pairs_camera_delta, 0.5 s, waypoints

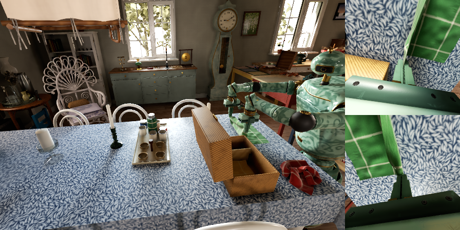R 458 -8 1288, 4 89 45, -99 9 -7, 1. L 478 101 1057, 3 89 45, 99 -7 8, 2. Base. Camera 683, -3 -90 -44

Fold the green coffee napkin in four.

R: position x=-3 y=+2 z=+1 rotation rx=+0.1 ry=-0.1 rz=+0.3 grip=-1 | L: position x=-2 y=+3 z=+0 rotation rx=+0.0 ry=+0.0 rz=+0.2 grip=+1 | base forward=+0 left=+0 turn_left=+0.0
